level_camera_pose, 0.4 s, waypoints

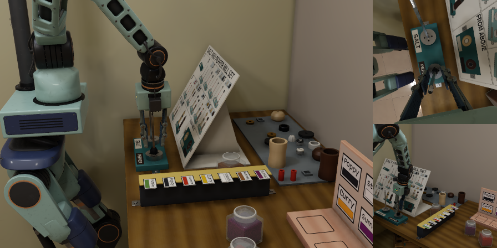R -103 518 1208, -4 98 21, 98 -1 20, 36. Base. Camera 599, 0 36 93, 100 1 0
R474629552496598521598499520036 B500500500

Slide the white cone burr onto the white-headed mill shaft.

R476600553497598521599500515039
